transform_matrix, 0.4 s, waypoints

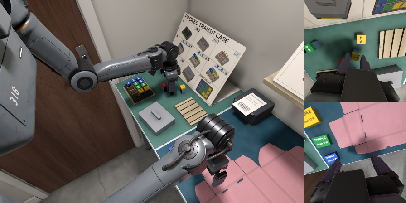R 414 -168 134, 0 0 -100, 0 -100 0, 94. L 502 283 55, 0 0 -100, -22 -98 0, 34. Base. Camera 239 -351 739, 15 64 -75, 92 -37 -13
right matrix: 1.000 0.000 0.000 0.414 0.000 -1.000 0.000 -0.168 0.000 0.000 -1.000 0.134; gripper: 0.094
left matrix: 0.976 -0.219 -0.002 0.502 -0.219 -0.976 0.003 0.283 -0.003 -0.002 -1.000 0.055; gripper: 0.034
base: 0.000 0.000 0.000

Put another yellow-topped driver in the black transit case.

left matrix: 0.976 -0.219 -0.001 0.503 -0.219 -0.976 0.003 0.282 -0.002 -0.002 -1.000 0.044; gripper: 0.017
